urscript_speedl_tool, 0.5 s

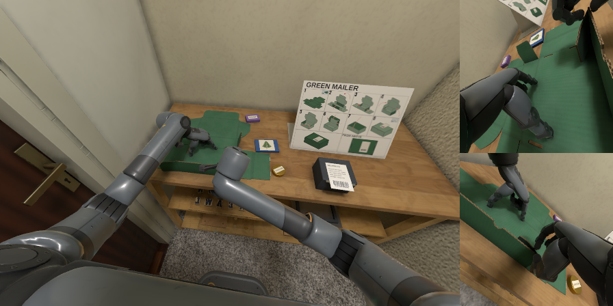R -1 547 391, 0 100 7, 5 -7 100, 1, tips 17 35 106, 25 60 107, 6 44 66, -13 40 59. L -125 601 526, -1 100 1, -90 0 -45, 70, tips 17 11 121, 29 -106 124, 6 -44 75, -13 -41 67. Base. Head 8 50. Camera 616, 0 76 64, 100 0 0

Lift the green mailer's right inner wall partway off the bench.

speedl(in_tool([-0.076, 0.038, -0.031, -0.14, -0.01, -0.49]), a=5) # right
rq_move(210) # right
set_thumb([0.000, -0.026, 0.004]) # right
set_index([0.002, 0.020, 0.003]) # right
set_middle([0.000, 0.000, 0.015]) # right
set_ring([0.000, -0.001, 0.015]) # right
speedl(in_tool([0.000, 0.000, 0.000, 0.00, 0.00, 0.00]), a=5) # left
rq_move(110) # left
set_thumb([0.000, 0.000, 0.000]) # left
set_index([0.000, 0.000, 0.000]) # left
set_middle([0.000, 0.000, 0.000]) # left
set_ring([0.000, 0.000, 0.000]) # left
set_base([0.000, 0.000, 0.000])
set_head([0.00, 0.00])
